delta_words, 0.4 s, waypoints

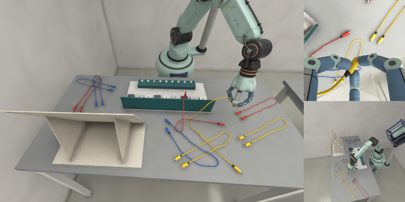R 384 522 439, -2 96 -26, 34 -24 -91, 15, tips 0 -15 132, 14 8 141, -13 8 132. Base. Camera 688, -2 74 67, 100 2 0

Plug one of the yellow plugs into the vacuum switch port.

R left 36 up 5 away 86 tipaway 5 ccw 21 tipleft 16 close 15t500506496i500500500m506494495 B500500500
